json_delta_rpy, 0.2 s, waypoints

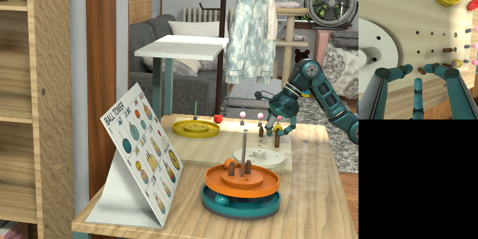R 438 -1 86, 24 -40 -89, -52 -82 23, 29, tips 0 -22 152, 20 11 152, -20 11 152. Base. Camera 431 1729 585, 18 -95 -27, -98 -20 3

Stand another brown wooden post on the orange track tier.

{"arm": {"position": {"x": -12.3, "y": -25.3, "z": -8.9}, "rotation": {"roll": -3.1, "pitch": -1.4, "yaw": -4.1}, "thumb": {"thumb_x": 0.0, "thumb_y": 0.4, "thumb_z": 0.0}, "index": {"index_x": -0.2, "index_y": -0.2, "index_z": -0.1}, "middle": {"middle_x": 0.4, "middle_y": -0.3, "middle_z": -0.1}}}
